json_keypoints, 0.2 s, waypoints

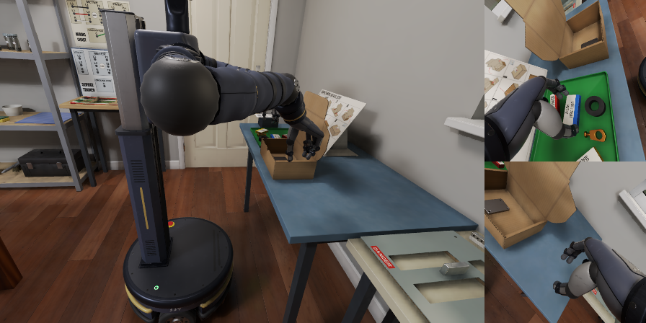R 411 -270 915, 0 0 -100, 94 34 0, 46, tips 15 16 124, 23 78 125, 7 78 125, -10 40 66, -21 39 60. L 474 330 858, 0 0 -100, -47 88 0, 63, tips 15 -8 124, 24 -85 125, 6 -86 125, -10 -40 66, -22 -39 60. Base. Camera 148 -846 1182, 14 89 -44, 99 -13 6
{"right": {"points": [411.7, -270.7, 1034.8, 380.1, -281.5, 914.9, 442.3, -258.8, 914.8], "thumb": [15.4, 16.4, 124.5], "index": [23.5, 77.8, 125.2], "middle": [6.6, 77.6, 124.9], "ring": [-9.6, 39.9, 65.8], "little": [-21.3, 39.1, 59.6]}, "left": {"points": [473.6, 330.7, 977.7, 454.6, 366.7, 857.5, 493.8, 294.0, 857.8], "thumb": [14.6, -7.8, 124.4], "index": [23.9, -85.1, 125.3], "middle": [6.3, -85.8, 125.0], "ring": [-9.8, -40.1, 66.0], "little": [-21.5, -39.1, 59.7]}, "base": [0.0, 0.0, 0.000]}

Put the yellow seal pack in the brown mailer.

{"right": {"points": [411.8, -270.6, 1034.8, 380.0, -281.5, 914.9, 442.5, -258.7, 914.7], "index": [23.5, 78.2, 125.2], "middle": [6.7, 78.0, 124.8], "little": [-21.1, 39.2, 59.5]}, "left": {"points": [475.0, 383.2, 977.5, 451.9, 418.2, 857.7, 497.6, 348.7, 857.4], "thumb": [14.6, -7.0, 124.4], "index": [23.8, -85.0, 125.3], "middle": [6.3, -86.0, 125.0], "ring": [-9.9, -40.1, 65.6], "little": [-21.4, -39.1, 59.1]}}
